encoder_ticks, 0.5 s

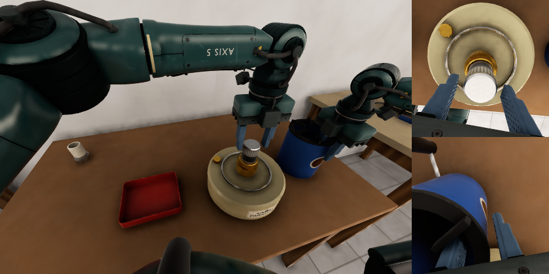R joints 114 82 -106 113 -86 94 -66, 385 -400 120, 5 0 -100, -99 -10 -4, 33. L joints 114 -16 -95 66 -64 89 -99, 382 -170 186, 0 1 -100, 0 -100 -1, 56. Torso joints 260. Base. Head -9 39. Camera 114 -13 439, 77 -12 -63, -15 -99 0
3341,2983,845,3331,1073,3115,1302,33,3347,1861,963,2799,1320,3062,923,56,260,0,0,2048,1950,2493

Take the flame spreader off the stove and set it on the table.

3361,2975,872,3320,1095,3156,1303,33,3326,1862,947,2816,1305,3038,931,56,260,0,0,2048,1950,2492
